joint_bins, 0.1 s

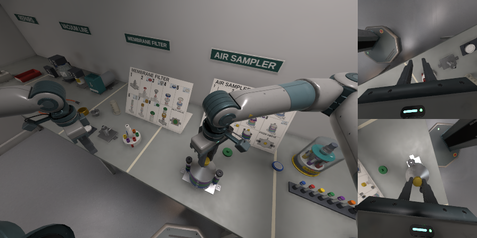R joints 88 25 -91 135 -93 90 70, 394 -62 189, 0 0 -100, -64 77 0, 31. L joints 111 78 -120 134 87 -81 -164, 405 399 177, -1 0 -100, 64 77 0, 31. Torso joints 752. Base. Camera 135 11 677, 68 7 -73, 11 -99 0

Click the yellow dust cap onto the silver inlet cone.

127 128 127 128 127 127 128 38 128 128 128 128 128 128 128 63 128 128 128 128
